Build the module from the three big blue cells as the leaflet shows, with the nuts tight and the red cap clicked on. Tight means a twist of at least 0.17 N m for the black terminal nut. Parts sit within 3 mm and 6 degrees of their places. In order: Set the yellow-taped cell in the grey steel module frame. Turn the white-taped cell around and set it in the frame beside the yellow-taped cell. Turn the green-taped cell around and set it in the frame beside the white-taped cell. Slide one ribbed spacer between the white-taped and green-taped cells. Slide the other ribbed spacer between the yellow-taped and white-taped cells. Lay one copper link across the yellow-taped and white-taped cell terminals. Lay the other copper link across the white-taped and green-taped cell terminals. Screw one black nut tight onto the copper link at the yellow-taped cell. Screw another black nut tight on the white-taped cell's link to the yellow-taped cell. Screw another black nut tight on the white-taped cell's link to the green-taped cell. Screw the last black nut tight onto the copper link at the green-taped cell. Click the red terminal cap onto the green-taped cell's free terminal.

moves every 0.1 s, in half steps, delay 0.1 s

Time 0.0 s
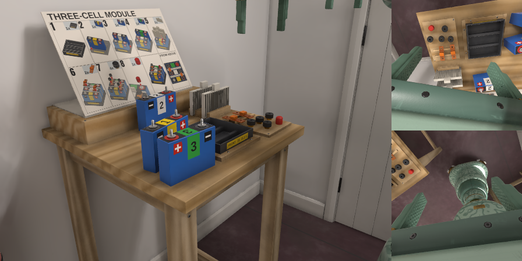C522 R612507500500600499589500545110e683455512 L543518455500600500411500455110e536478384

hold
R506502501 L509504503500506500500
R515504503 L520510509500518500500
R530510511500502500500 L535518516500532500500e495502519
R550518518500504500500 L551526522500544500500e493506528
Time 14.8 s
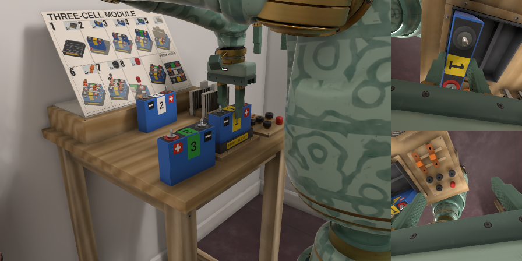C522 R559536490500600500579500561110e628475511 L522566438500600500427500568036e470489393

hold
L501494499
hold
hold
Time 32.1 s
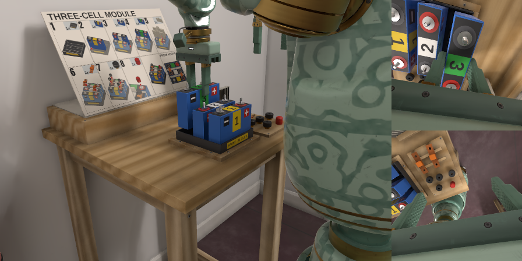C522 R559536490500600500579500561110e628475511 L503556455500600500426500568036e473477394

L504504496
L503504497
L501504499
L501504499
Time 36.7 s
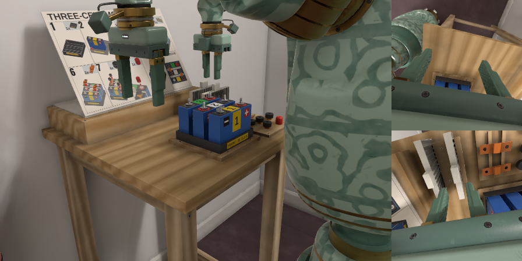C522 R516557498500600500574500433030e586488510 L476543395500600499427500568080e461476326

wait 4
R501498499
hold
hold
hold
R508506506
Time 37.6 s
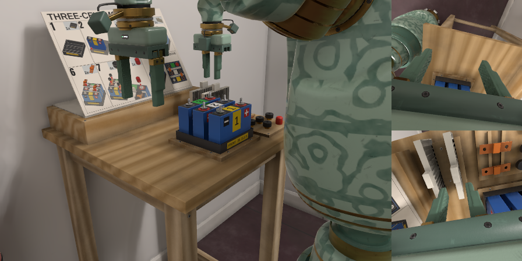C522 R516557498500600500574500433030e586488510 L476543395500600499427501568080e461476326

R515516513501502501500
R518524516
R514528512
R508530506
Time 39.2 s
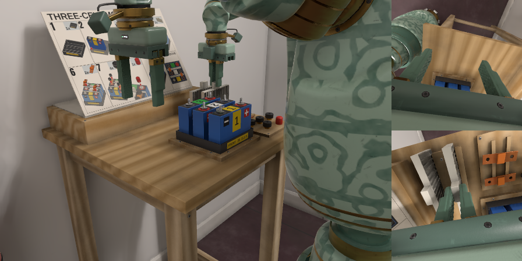C522 R520561501500600500574500433011e589490511 L476543395500600499427501568080e461476326

R490428471
R478428447
R469432428
R465438421
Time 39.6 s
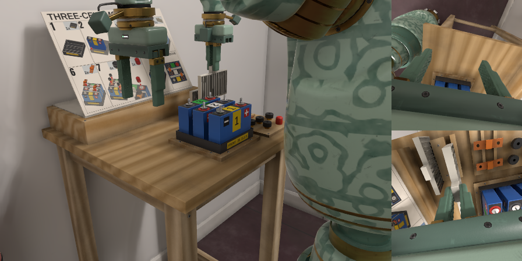C522 R515547491500600501574501433011e584482508 L476543395500600499427501568080e461476326

R465438418
R468442412
R474450407
R487464400500502500500
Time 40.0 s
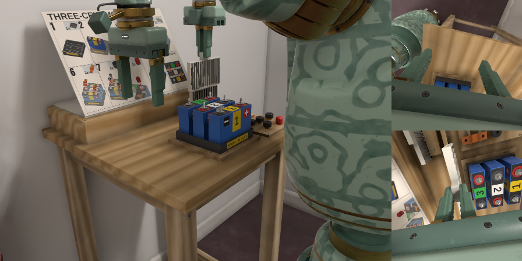C522 R508534473500600501574501433011e574475501 L476543395500600499427501568080e461476326

R499480398
R508500403
R512516416
R508530449
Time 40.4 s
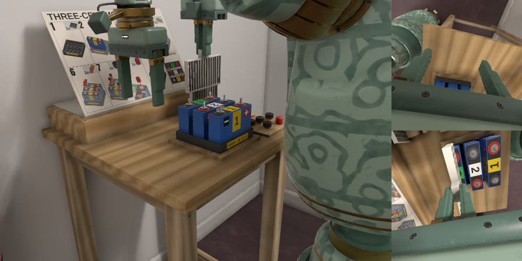C522 R508533452500600501573501432011e566474495 L476543395500600499427501568080e461476326

R502534482
R501524499
hold
hold
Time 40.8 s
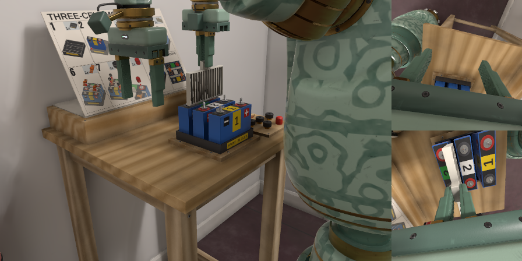C522 R509538450500600500573501432011e565477494 L476543395500600499427501568080e461476326

hold
R503500500
R506504503499498499500
R507506502
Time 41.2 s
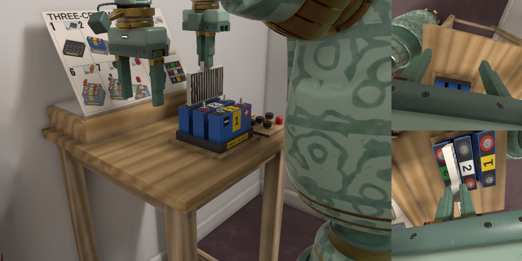C522 R509539450500600500574500432011e565477495 L476543395500600499427500568080e461476326

R504508502
R503510500
R500510500
R500508500
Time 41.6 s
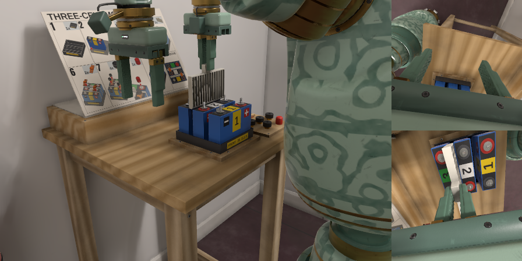C522 R510541450500600500574500433011e565479495 L476543395500600499427501568080e461476326

R500508500
R501506499
hold
hold
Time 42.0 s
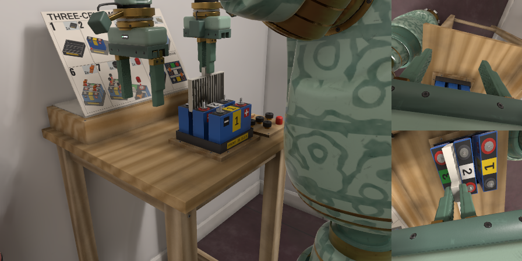C522 R510542450500600500574500433011e565479495 L476543395500600499427501568080e461476326

hold
R500516500
R500534500
R501548499497500500500
R501552499
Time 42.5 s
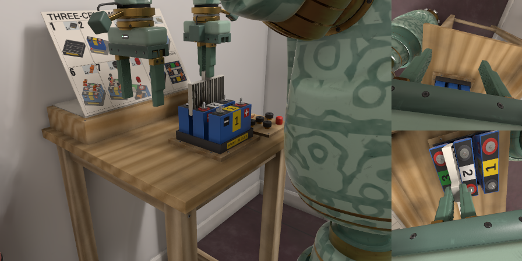C522 R510547450500600500574500433011e564483496 L476543395500600499427500568080e461476326

R501556501500502500500
R503552500
R501542499
R501530499
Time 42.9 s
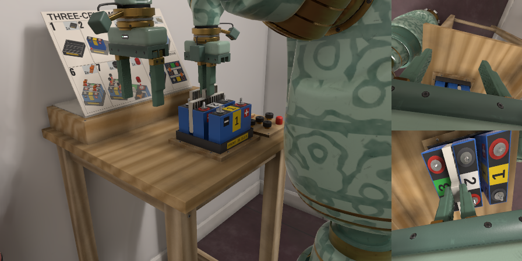C522 R510559450501600499573499432011e563490496 L476543395500600499427501568080e461476326

R500514500
hold
hold
hold
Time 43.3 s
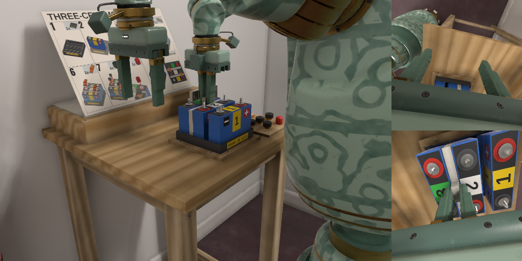C522 R510561450501600499573499432011e563491496 L476543395500600499427501568080e461476326

R500500500
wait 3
R500500500500500500510
R500500500500500500509
hold
hold
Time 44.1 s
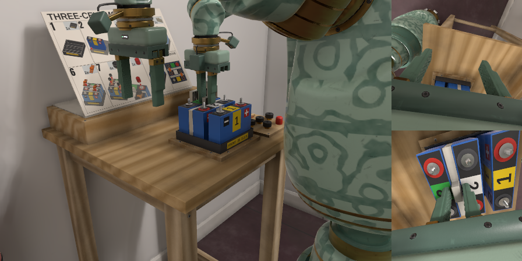C522 R510562450501600499573499432020e563491496 L476543395500600499427501568080e461476326

R501490499
R501472499
R501460513
R499460547
R498468578
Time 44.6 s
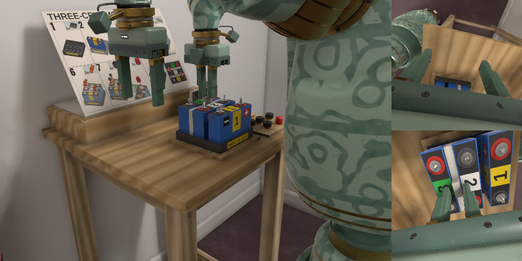C522 R510556452501600499573499432020e566487498 L476543395500600499427500568080e461476326

R496482599
R494490609500498500510
R494494612501498501500
R495494610
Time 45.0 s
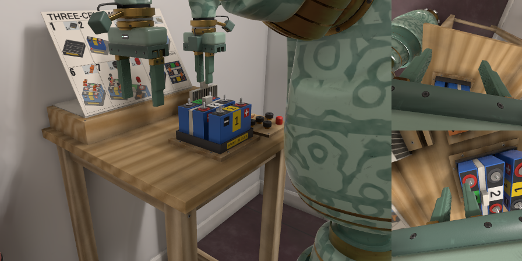C522 R509552474501600499574499433030e574485503 L476543395500600499427500568080e461476326

R497492612501500501500
R495494610
R494500606
R495510589
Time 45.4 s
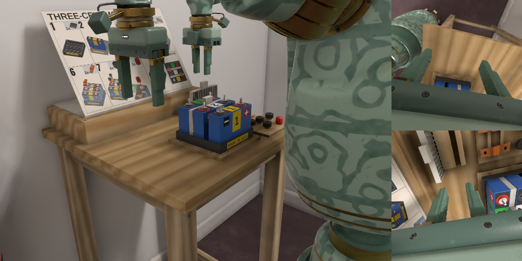C522 R508552497500600499574499433030e579485506 L476543395500600499427500568080e461476325

R496526549
R499530517
R500518503501500501500
hold
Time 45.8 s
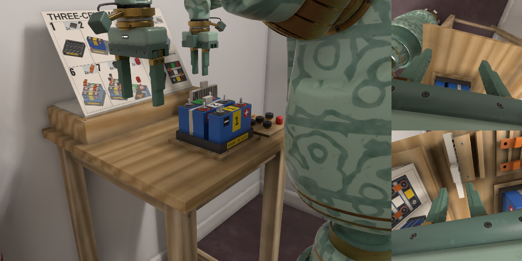C522 R507557507500600499574499433030e578488506 L476543395500600499427501568080e461476326

hold
R507508505
R515518511
R516526512
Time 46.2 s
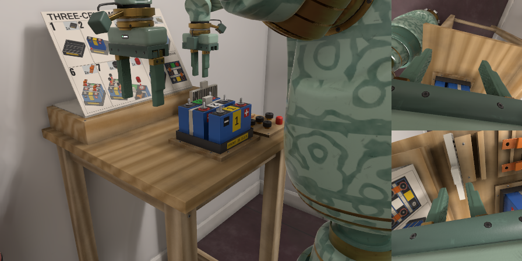C522 R508558508500600500574500433030e580489507 L476543395500600499427500568080e461476326

R512530510
R507530505
R503524500
R501514499
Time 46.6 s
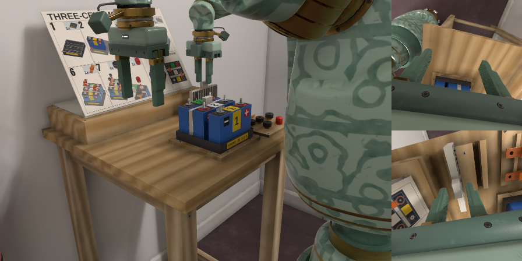C522 R510564510500600500574500433030e581492508 L476543395500600499427501568080e461476326

hold
hold
R500498500501500499470
hold
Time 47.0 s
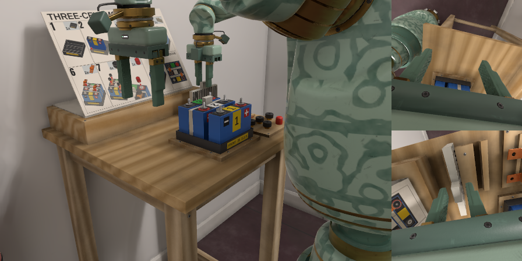C522 R511566510500600500574500433030e580492508 L476543395500600499427500568080e461476326

hold
hold
hold
hold
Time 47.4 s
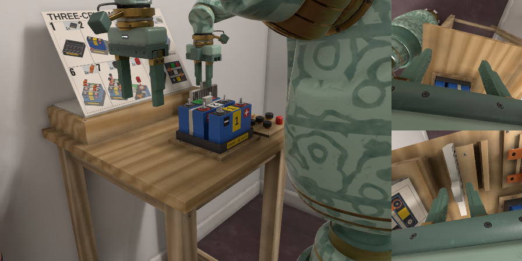C522 R510565510500600500574500433028e580492507 L476543395500600499427501568080e461476326

hold
hold
R501496499
R501482499
R500462497
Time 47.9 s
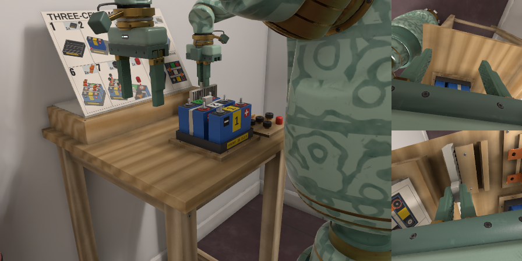C522 R510565510500600500574500433011e580492507 L476543395500600499427501568080e461476326

R500444489
R500432476
R496430455
R493432433
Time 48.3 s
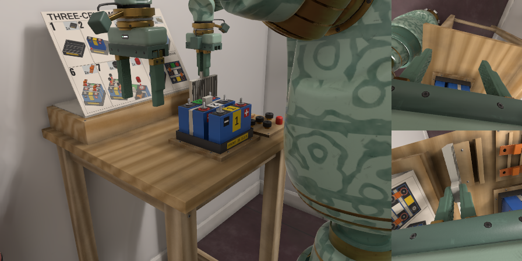C522 R510553506500600500574500433011e581484507 L476543395500600499427501568080e461476326

R491434422
R494436419
R497440414
R502448411
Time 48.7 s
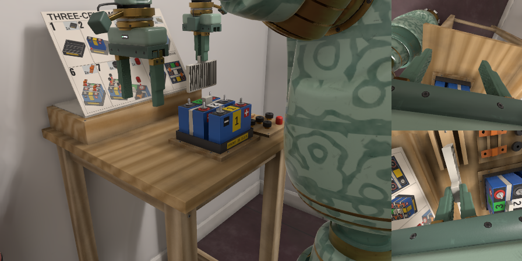C522 R508539490500600501574500433011e578476503 L476543395500600499427501568080e461476326

R511462406
R520476403
R525486403
R531494401499502499500
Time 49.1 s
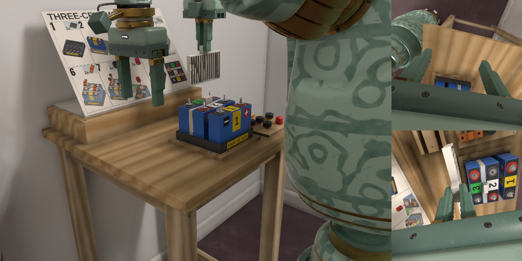C522 R510532470500600501574501433011e575471500 L476543395500600499427501568080e461476326

R533500402
R532504405
R529512414
R524522429
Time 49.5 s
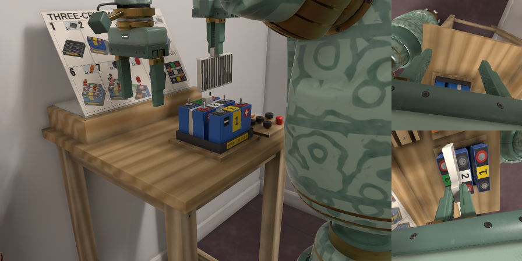C522 R517532449500600500573500432011e570471496 L476543395500600499427501568080e461476326

R515530457
R506532483
R501522499
hold
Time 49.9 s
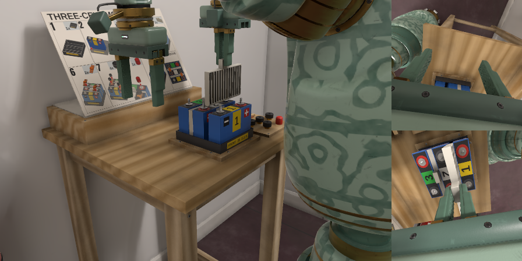C522 R519538441500600500573500432011e566475495 L476543395500600499427501568080e461476326

hold
hold
R500500500
R499502501
R496506501
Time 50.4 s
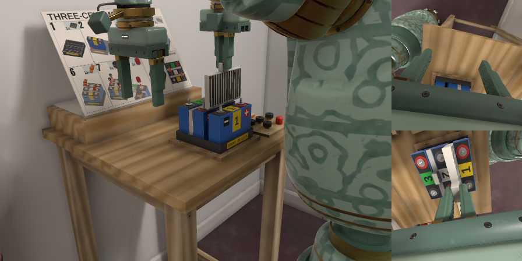C522 R519538442500600500573500432011e566475495 L476543395500600499427500568080e461476326

R497508500
R500510500
R501510499
R501508499
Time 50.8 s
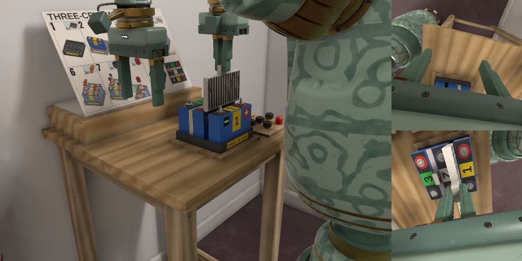C522 R519540442500600500573500432011e566476495 L476543395500600499427501568080e461476326

R500508500
R500506500
hold
hold
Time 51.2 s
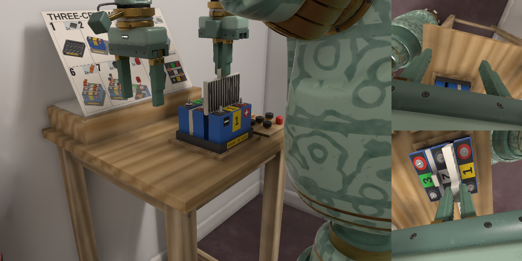C522 R519542442500600500573500432011e566477495 L476543395500600499427501568080e461476326

hold
R503516500e498518504
R503534500
R501548499499498501500
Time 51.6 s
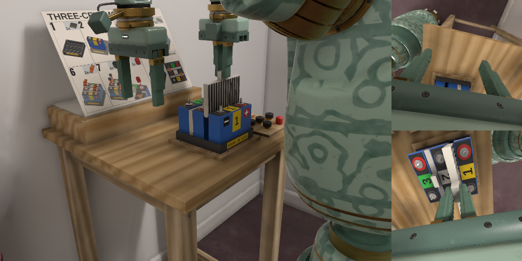C522 R519546442500600500573500432011e565480496 L476543395500600499427500568080e461476326

R500554500
R500556500
R501552499
R501542499
